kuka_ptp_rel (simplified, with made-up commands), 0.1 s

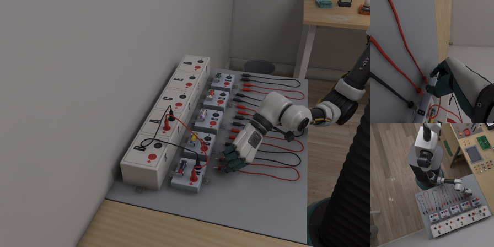R joints 16 8 103 3 -60 -53, 573 -317 848, 45 -54 -71, 77 64 0, 13, tips 15 27 125, 15 66 125, 6 44 74, -10 41 66, -21 39 59. Torso joints 314. Base. Camera 1112 161 1576, -49 -60 -63, -77 64 -2

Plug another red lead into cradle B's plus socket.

PTP_REL {A1 -0.20, A2 -0.06, A3 -0.60, A4 -0.05, A5 0.80, A6 -0.02}
GRIP(13.2)
